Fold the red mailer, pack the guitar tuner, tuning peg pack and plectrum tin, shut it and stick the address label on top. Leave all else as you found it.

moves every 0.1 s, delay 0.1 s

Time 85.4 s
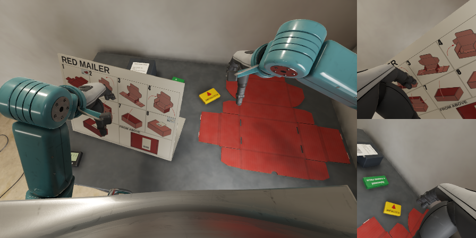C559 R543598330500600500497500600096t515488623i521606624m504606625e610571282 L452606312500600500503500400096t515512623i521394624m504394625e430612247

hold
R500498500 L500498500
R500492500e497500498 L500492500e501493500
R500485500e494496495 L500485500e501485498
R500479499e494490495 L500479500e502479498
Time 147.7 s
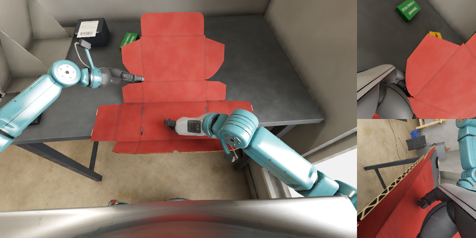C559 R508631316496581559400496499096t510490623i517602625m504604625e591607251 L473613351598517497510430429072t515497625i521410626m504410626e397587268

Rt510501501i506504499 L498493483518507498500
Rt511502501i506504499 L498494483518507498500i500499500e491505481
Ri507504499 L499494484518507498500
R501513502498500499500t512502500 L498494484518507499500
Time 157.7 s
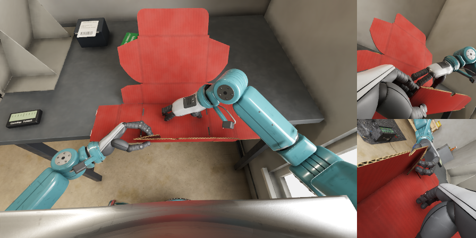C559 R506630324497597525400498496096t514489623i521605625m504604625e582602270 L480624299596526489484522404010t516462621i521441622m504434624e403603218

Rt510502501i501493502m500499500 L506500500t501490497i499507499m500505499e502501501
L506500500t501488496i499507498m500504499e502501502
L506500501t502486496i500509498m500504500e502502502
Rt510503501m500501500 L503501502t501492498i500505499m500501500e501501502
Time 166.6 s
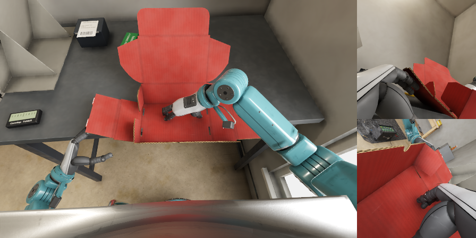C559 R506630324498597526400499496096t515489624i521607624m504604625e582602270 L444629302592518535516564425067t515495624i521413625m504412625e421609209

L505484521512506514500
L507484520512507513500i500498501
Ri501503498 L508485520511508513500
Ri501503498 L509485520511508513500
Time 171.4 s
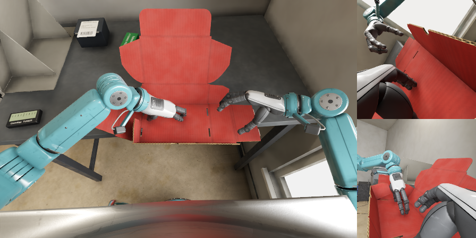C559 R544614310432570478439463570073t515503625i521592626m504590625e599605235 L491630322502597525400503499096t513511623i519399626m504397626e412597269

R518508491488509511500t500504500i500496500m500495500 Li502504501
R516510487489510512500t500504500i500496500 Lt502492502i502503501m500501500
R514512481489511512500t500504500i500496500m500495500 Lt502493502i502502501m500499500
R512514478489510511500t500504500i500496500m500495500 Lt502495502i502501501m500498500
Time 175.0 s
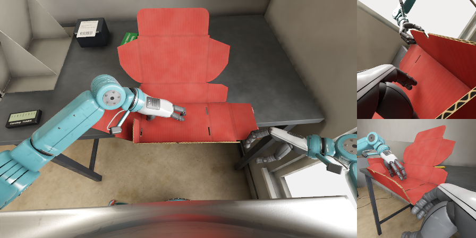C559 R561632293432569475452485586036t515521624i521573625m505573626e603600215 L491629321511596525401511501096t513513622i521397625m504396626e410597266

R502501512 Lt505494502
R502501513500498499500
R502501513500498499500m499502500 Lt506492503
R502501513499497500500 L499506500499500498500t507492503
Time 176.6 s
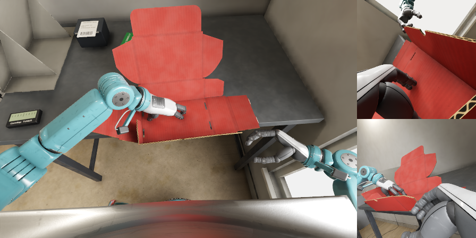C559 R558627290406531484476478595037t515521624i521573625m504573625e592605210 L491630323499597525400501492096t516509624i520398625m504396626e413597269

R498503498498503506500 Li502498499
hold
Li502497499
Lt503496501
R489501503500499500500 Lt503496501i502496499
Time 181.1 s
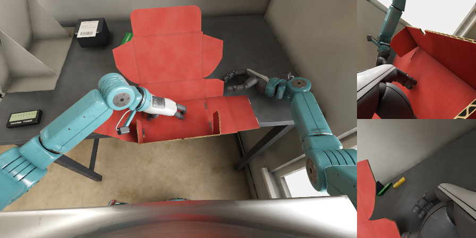C559 R549627363403523492496519598038t515521624i521573625m504574625e586597276 L491630323499597525400501491096t515510623i521396625m505395625e413597269

R498503517t500499500 Li503493497m499501501
R500502505499501500500 Lt503495501i503493497
Ri500501500 Li503493497
R501502501 Li502493497
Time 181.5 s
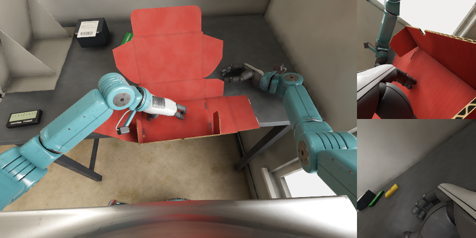C559 R549627369402521497501522598037t515521624i521572625m504573625e584595279 L491630323498597525400501491096t515510623i521395624m504395625e413597269

Li502493496
R491502499 Li502492496m499502501
R473501497
R467500489500497500500t500497500i500504500m500504500 Lt503495501
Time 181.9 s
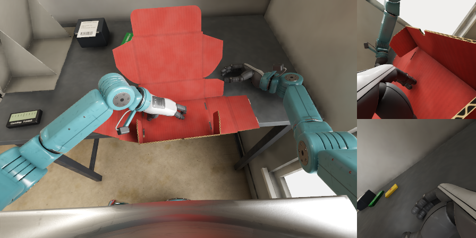C559 R546627368402521497501522598037t515521624i521573625m504573625e582597277 L491630323498597525400501491096t515510623i521394624m504396625e413597269

R475499478500493500500
R488498470500489500500t500495500i500505500m500505500 Li502495497
R494497464499485500500t500493500i500505500m500505500 Li502496497
R490497466499487500500
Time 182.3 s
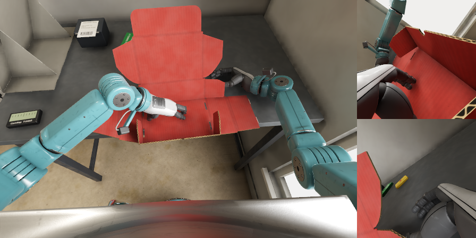C559 R537626358403521486490522597044t515518624i521577625m504578625e584602270 L491630323499597526400501491096t515510623i522392623m504396625e413597269

R479498473t500494500i500502500m500502500 Li501496498
R473499482500498501500t500502500i500498500m500499500 Li501497498
R475501491500499501500t501508500i500495500m500497500
R480502497t501516498i500491499m500495499 Li500497498
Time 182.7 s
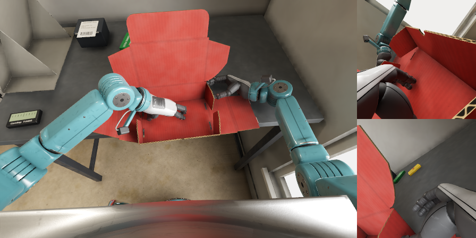C559 R529625347405521477481522596048t515516624i521579625m504580625e582606263 L491630323499597526400501491096t515510623i522392623m504396625e413597269

R482502499t502523496i500486498m500493499 Li500497498m500502502
R484502500t501516497i500490499m500494499 Li500498498
R486502501t500503500i500498500m500498500 Li501498498
R489501502t499498501i500499500m500497500 Li501498498m501502501
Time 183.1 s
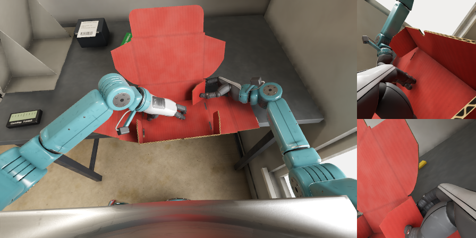C559 R522625346405521476481522596019t517536621i521567624m504573624e579607263 L491630323499597526400501492096t515510623i521393624m504396625e413597269

R491500503t499499501i500497500m500496500
R492500503t500503500
R492500503t500506499i500496500m500496500 Li500498498
R493500502t501508498i500495499m500496500 Li500498498
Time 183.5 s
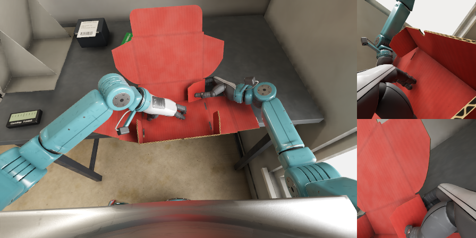C559 R518625346405521476481522596018t516534623i521566625m504569624e578607263 L491630323499597526400501491096t515511623i522393624m504396625e413597269

R495501502t501508498i500494499m500496500 Li500498498
R496501501t501508498i500493498m500496499
R497501501t501507498i500493498m500496499
R501501500t501507498i499492498m500496499
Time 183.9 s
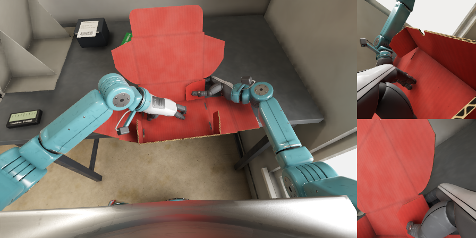C559 R516625347405521477481522596008t516540621i521562624m504564624e577607263 L491630323499597526400501492096t515511623i521393624m504396625e413597269

R507501500t501506499i499494499
R513502499t500503499i500497499m500500501 Lt504495501
R518502500t500499500i501500500m500502501 Li500498499
R522502502t499499500m500502500 Lm501502501
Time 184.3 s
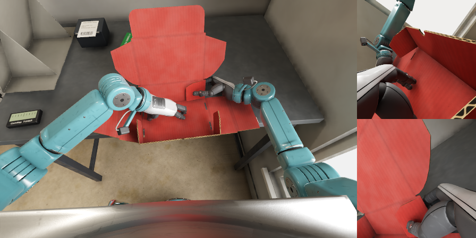C559 R519625346405521476481522596006t517541622i521562624m504562624e579607263 L492630323499597526400501492096t515511623i521393624m504396625e413597269

R524501505t499498500m500502500
R525501508t500501499m500500499 L498504500498499501500
R525501509t500500499m500501500 L499485500498496501500
R526498501502501500500t500494500i500504499m500505500 L500465499499496500500
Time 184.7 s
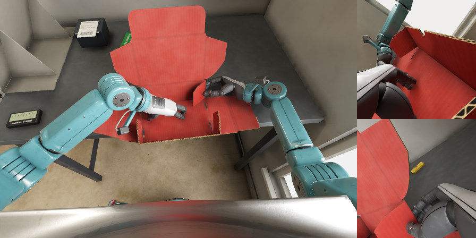C559 R529625347405521477481522596008t516540621i522563624m504563623e583605264 L491630323498597524400500491096t517508624i521394624m504396626e413597269

R527492487505502500500t499483502i500512500m500512501 L501451496t499501501i500499500m500500499
R528489477508503500500t499487503i500508501m500507501e521504469 L497452494499498497500t497503500i500501500
R528490475508504500500t499485502i499511501m500509501 L490457495497495493500i500502501
R525490476508504501500t500492501i499505501m500504501 L483465498496492490500t498501500i500503501m499500500
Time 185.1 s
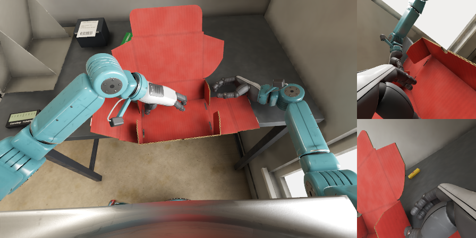C559 R541622342404523482485514598031t515526623i522572625m504572624e591606253 L490611321500597523401503486096t517508624i521396625m505397625e411592273

R519489478507503501500t500489501i500509501m500509501 L479472499495491487500e483500487
R512488480507501502500t500495500i500503500m500503500 L477477499495490486500t499499500i500502500m500501500
R506488482506501503500t500491500i500507500m500507500 L477479499495489486500
R497488485505500503500t500496500i500503500m500503500 L477480499495489485500t500497501i500501500
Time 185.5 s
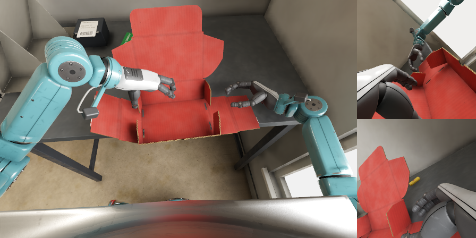C559 R548617333403523488488503599048t515517624i521579626m504579625e594607242 L482599320515597518406520471095t515508624i521399625m504398625e403592267

R488488488504499504500t500491500i500509500m500508500 L477480499495490485500t500499500m500502500
R480487492504498505500t500496500i500504500m500504500 L475481499495490486500t500497500i500502500m500501500
R474486494503497505500t500492500i500508500m500508500 L474483499495490486500t500494501i500505501m500502500
R468486495502496506500t500496500i500503500m500504500 L473485498495490485500t500499500i500501500m500501500
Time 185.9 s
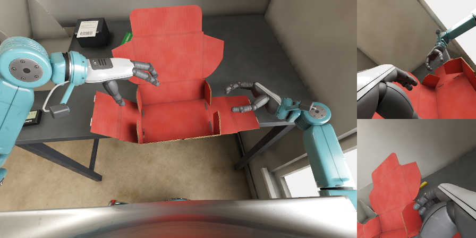C559 R542611328402518488487496599062t515509624i521587626m504586625e590609238 L473590320533593514418536456091t515506624i521400625m504399625e396592257

R466486495502496506500t500492500i500508500m500508500 L471486498496490485500t500496501i500503501m500503500
R463490496502497505500t500496500i500504500m500504500 L467489498496489485500t500500499i500501499e490505467
R460498495502498503500t500491500i500508500m500508500 L463494497496490485500t500498500i500501500m500501500
R467503496t500489500i500508500m500512500 L460500497497490485500t500492501i500505501m500503501
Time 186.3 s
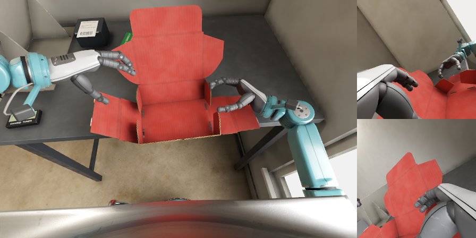C559 R527606326402511484483492598076t515502624i521594626m504594625e583612239 L460584319551585515436550442084t515502625i521404626m504402625e391594243

R483502498t500485498i500515496m500516498 L456503497498490484500t499500500i500501500m500501500
R496501499t501486495i500517493m500516495 L456507495498491484500t500495500i500504500m500503500
Rt500484493i500515492m500514493 L459512493498491484500t500503499i500498499
Rt503481489i500517488m500517488 L466519490499492484500m500501500
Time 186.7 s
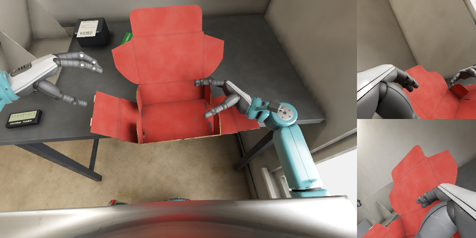C559 R521607325402511483482492598096t515486622i521608623m504611622e581612239 L442585317567571521457560432078t515498625i521407626m504404625e393597227

Rt501482488i500518486m500516488 L476526486500492484500t500496500i500503500m500503500
Rt498489491i500512489m500511492 L486532483501492484500t500499500i500502500m500502500
Rt498496496 L492536480502492484500t500497500
Rt499498497m500501499 L497539478502492484500t500491500i500506500m500504500
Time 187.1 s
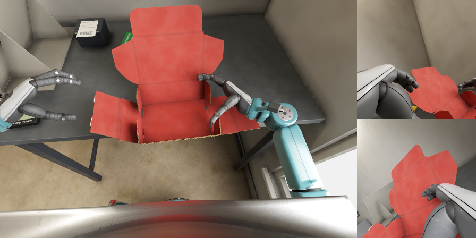C559 R521607325402511483482492598096t515467610i521627610m504628610e581612239 L433595311579553530481568429075t515497625i521408626m504406625e408605213

L500541478502493483500t500501500i500499500m499500500
L502542477502493483500t500494500i500504500m500503500e539507481
L502542477502493484500t500502500i500501500m500502500e525501481
L501533482501494488500t500496500i500503500e511497485
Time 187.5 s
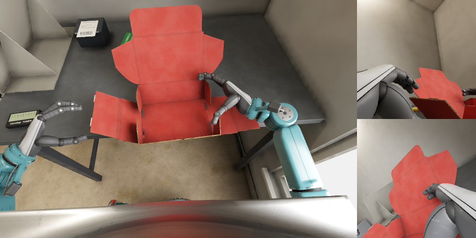C559 R521607325402511483482492598096t515465608i521628609m504628610e581612239 L433612302586531541507572431069t515493625i521410626m504408625e424609203

L500517491501497494500t500489499i500507500m500505500e503498493
Lt500502500i500500499m500501500
Li500498500
Lt500508500i500496500m500499500
